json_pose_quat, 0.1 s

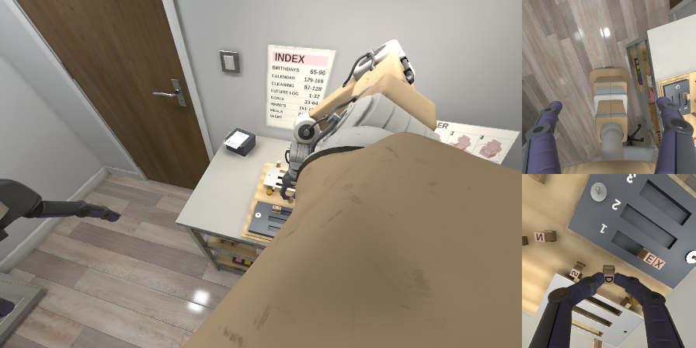R 153 -480 79, 0 0 -100, 72 69 0, 8, tips 0 -13 146, 0 12 147. L 347 -1 409, 0 0 -100, 0 -100 0, 126, tips 0 75 146, 0 -74 147. Base. Head -60 50. Camera 53 -71 698, 32 -56 -77, -87 -50 0
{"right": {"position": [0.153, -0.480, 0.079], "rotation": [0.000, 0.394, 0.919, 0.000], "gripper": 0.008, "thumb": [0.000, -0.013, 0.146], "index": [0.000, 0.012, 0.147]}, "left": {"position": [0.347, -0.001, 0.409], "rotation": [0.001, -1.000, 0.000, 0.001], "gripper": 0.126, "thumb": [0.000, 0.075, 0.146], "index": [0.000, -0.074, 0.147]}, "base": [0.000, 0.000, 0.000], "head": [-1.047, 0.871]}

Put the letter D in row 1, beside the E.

{"right": {"position": [0.155, -0.457, 0.078], "rotation": [-0.001, 0.177, 0.984, 0.001], "gripper": 0.000, "thumb": [0.000, 0.001, 0.140], "index": [0.000, -0.007, 0.137]}, "left": {"position": [0.347, -0.002, 0.409]}, "head": [-1.045, 0.871]}
